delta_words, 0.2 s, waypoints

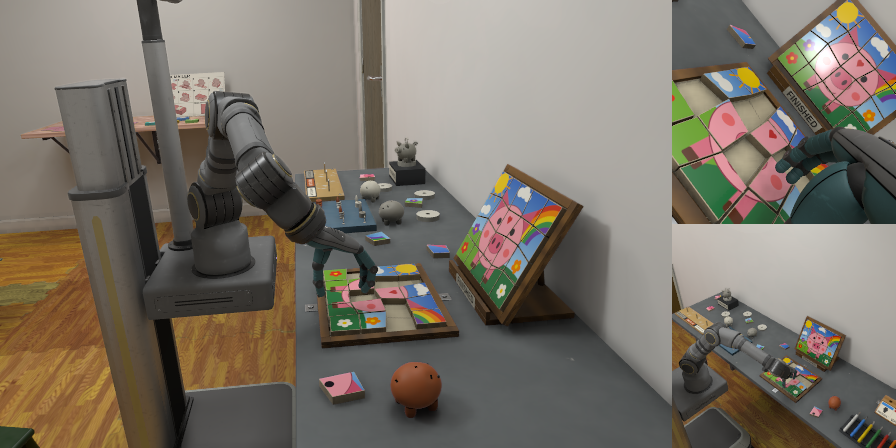R -8 365 734, 0 100 1, 98 0 22, 56, tips 13 5 105, 20 73 105, 5 74 106. Base. Camera 420, -2 33 94, 100 5 0

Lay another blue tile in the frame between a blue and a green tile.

R right 13 up 32 away 41 ccw 4 open 1t499500500i500501500m500500500 B500500500
